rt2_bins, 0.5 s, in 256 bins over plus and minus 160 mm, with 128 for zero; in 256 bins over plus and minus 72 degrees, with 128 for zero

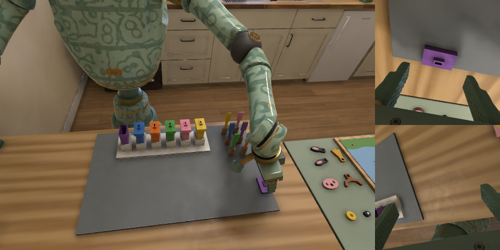R 427 -278 246, 30 37 -88, 0 -92 -39, 110. L 524 512 73, -4 31 -95, -100 -9 1, 72. Base. Camera 850 251 626, -69 4 -72, 1 100 4

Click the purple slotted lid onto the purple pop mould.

0 128 128 128 128 128 128 0 128 133 101 128 127 127 87 128 128 128
